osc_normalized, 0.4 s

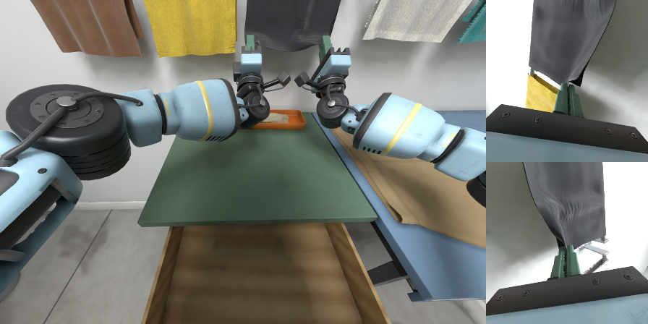R 793 -228 1071, 83 0 55, -55 -3 83, 3. L 786 -21 1074, 84 0 54, 54 -1 -84, 2. Base. Head 0 45. Camera 241 0 1156, 71 0 -71, 0 -100 0

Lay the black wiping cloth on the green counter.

[-0.305, -0.008, 0.152, 0.000, 0.000, 0.000, 0.96, -0.296, 0.002, 0.123, 0.007, -0.006, 0.000, 0.95, 0.000, 0.000, 0.000, 0.000, 0.000]
